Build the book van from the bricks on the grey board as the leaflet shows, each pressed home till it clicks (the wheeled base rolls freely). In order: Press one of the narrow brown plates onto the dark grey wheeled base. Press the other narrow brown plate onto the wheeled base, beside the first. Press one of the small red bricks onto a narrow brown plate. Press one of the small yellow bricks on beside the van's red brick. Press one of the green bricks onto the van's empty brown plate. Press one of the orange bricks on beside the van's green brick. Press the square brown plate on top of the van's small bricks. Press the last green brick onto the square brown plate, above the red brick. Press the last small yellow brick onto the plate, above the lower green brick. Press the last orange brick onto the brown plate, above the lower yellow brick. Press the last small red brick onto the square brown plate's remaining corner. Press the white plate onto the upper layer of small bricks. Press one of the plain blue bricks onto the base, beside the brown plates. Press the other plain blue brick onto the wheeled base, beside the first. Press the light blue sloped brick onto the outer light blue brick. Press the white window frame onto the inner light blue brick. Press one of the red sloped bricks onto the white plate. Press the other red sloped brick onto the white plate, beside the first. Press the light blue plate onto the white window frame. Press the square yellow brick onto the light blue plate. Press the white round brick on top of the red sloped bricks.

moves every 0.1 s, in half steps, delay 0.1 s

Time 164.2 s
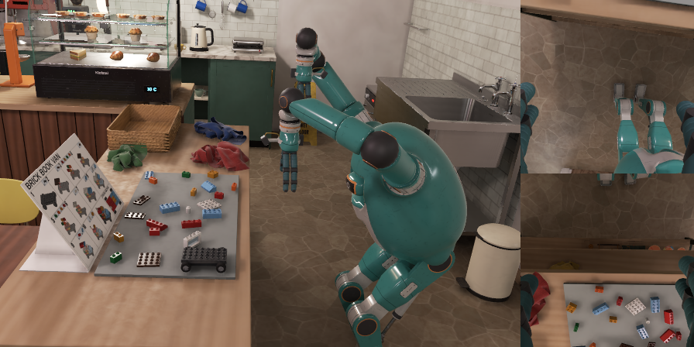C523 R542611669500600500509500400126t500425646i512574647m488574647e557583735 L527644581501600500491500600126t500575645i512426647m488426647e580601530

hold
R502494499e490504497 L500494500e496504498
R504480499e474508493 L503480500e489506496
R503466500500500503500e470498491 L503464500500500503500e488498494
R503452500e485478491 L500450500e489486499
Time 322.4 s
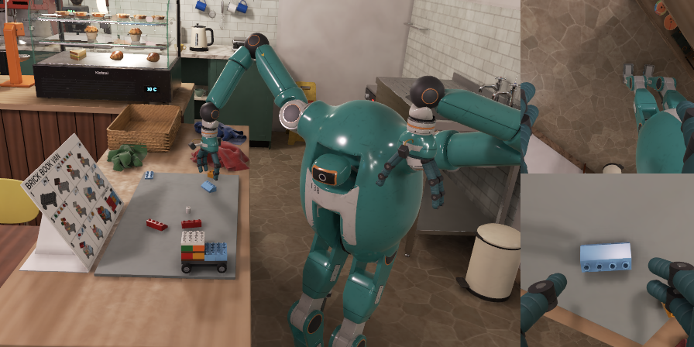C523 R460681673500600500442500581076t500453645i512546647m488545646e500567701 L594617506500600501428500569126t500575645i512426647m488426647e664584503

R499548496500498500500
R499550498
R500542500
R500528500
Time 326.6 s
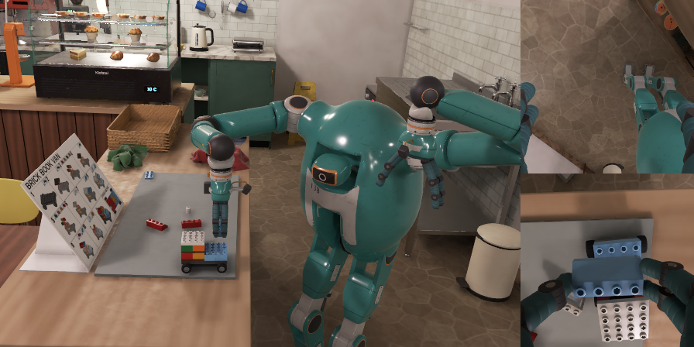C523 R480669546500600501506501400057t500463645i512537647m488537646e463623617 L594617505500600501428500569126t500575645i512426647m488426647e664584503

R501498489
hold
hold
R498512501500500500500
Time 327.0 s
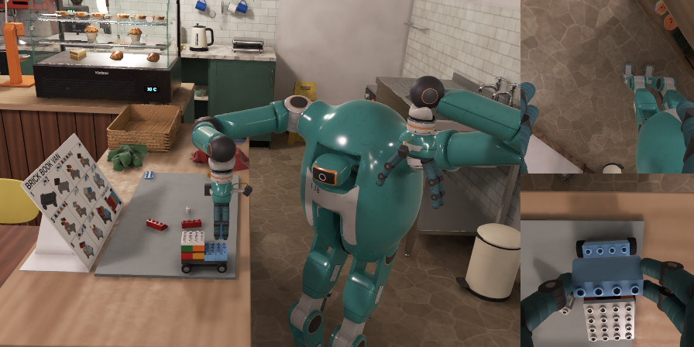C523 R480668545500600500507500400057t500463645i512537647m488537646e464623616 L594617506500600501428500569126t500575645i512426647m488426647e664584503

R498526501503498500500
R501538502
R502544499
R500538500
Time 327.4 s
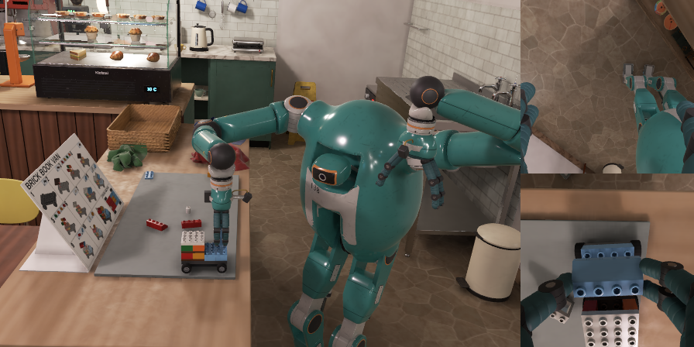C523 R480676545500600502508502400057t500463645i512537647m488537646e464626616 L594617506500600501428500569126t500575645i512426647m488426647e664584503

R500526500
R500514500
R500510500
hold
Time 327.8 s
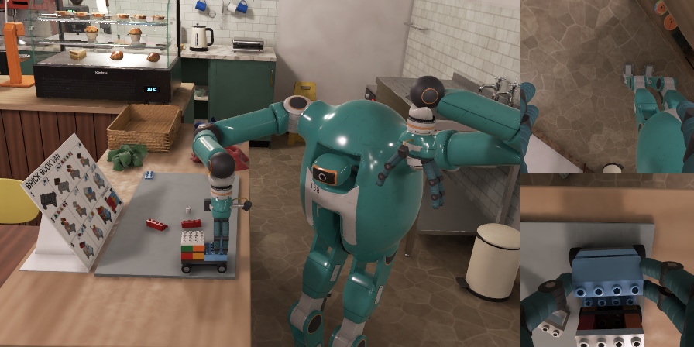C523 R480680545500600502508502400057t500463645i512537647m488537646e465629616 L594617506500600501428500569126t500575645i512426647m488426647e664584503

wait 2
R500502500
R500506500
R500514500
R500522500
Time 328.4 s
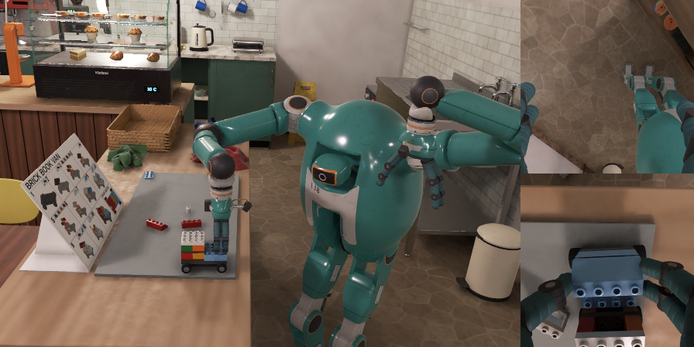C523 R480680545500600501508501400057t500463645i512537647m488537646e465629616 L594617506500600501428500569126t500575645i512426647m488426647e664584503

R500528500
R501532502
R498528501
hold
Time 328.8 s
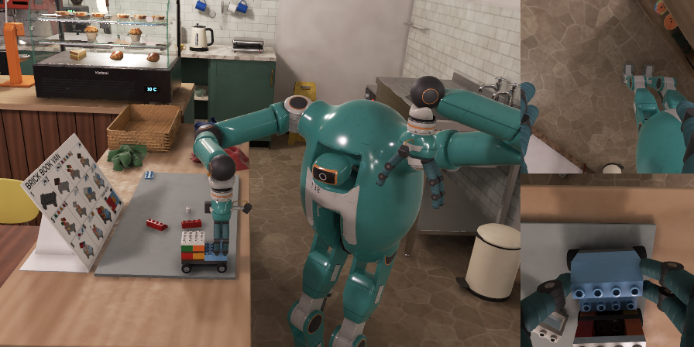C523 R480682545500600501508501400057t500462644i512536646m488536646e465630616 L594617506500600501428500569126t500575645i512426647m488426647e664584503

hold
hold
R500514503t500516498i500488499m500488499
R500502503t500501500i500500501m500500501e495494504
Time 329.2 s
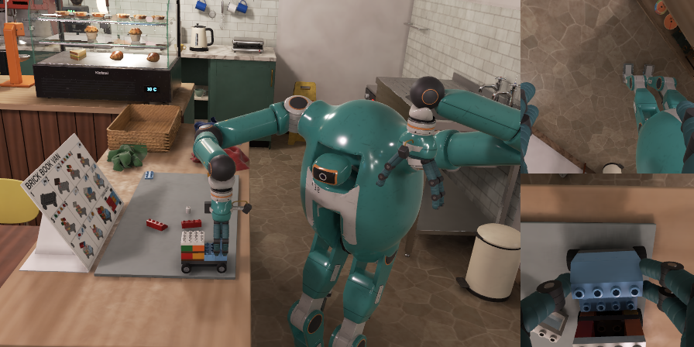C523 R480682545500600501508501400057t500462644i512536646m488536646e465630616 L594617506500600501428500569126t500575645i512426647m488426647e664584503

R498498501t500498500i500501500m500501500
R498492501t500497500i500502500m500502500
R501472502t500497500i500503500m500503500
R498454501498498501500t500493500i500507500m500507500
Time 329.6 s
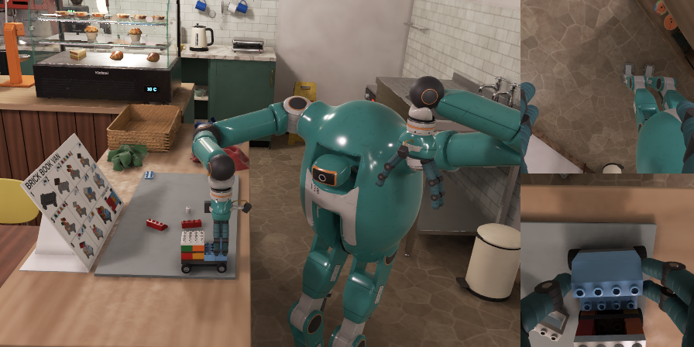C523 R480680545500600502508502400063t500459645i512539646m488539646e464627616 L594617505500600501428500569126t500575645i512426647m488426647e664584503

R492446506500480500500i500507500m500507500
R484448515500460500500t500496501
R474468523500436500500
R469494529500416500500
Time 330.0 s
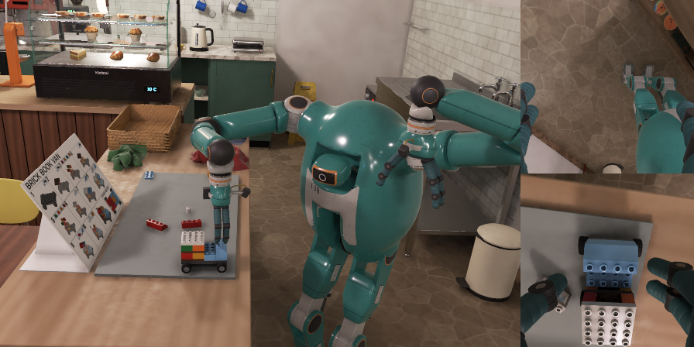C523 R477669547499600501530501404076t500453645i512546647m488546646e462622619 L594617506500600501428500569126t500575645i512426647m488426647e664584503

R469506529500408500500
R473508527500408500500
R474510525500408500500
R476510524500406500500
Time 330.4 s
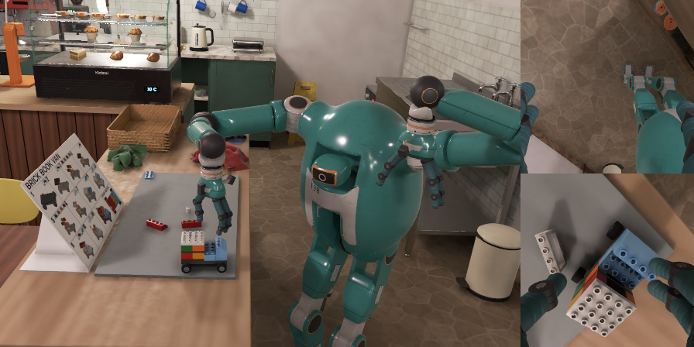C523 R472669553499600500578501438076t500453646i512546647m488546646e460621625 L594617506500600501428500569126t500575645i512426647m488426647e664584503

R474512523500406500500e493492526
R474512523500406500500
R473512524500408500500
R473514524500410500500
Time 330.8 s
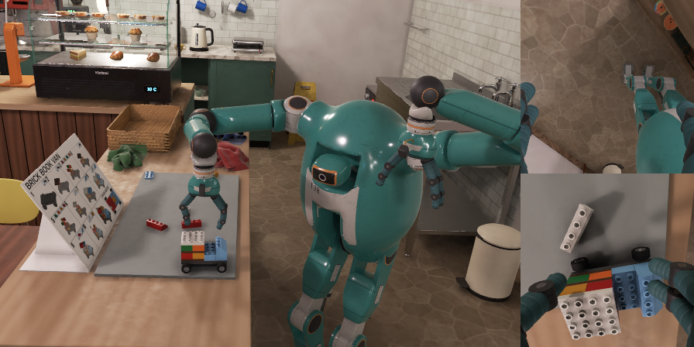C523 R465672559500600500599500513076t500453646i512546647m488546646e458621633 L594617506500600501428500569126t500575645i512426647m488426647e664584503

R474514525501418502500
R474514525501432502500
R478512520500450500500
R482510516500468500500
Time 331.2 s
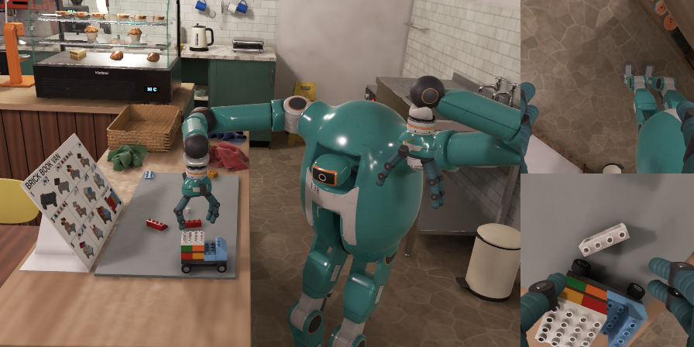C523 R459675564500600500576500565076t500453646i512546647m488546646e457621639 L594617506500600501428500569126t500575645i512426647m488426647e664584503

R491506507500484500500
hold
R500500500
hold
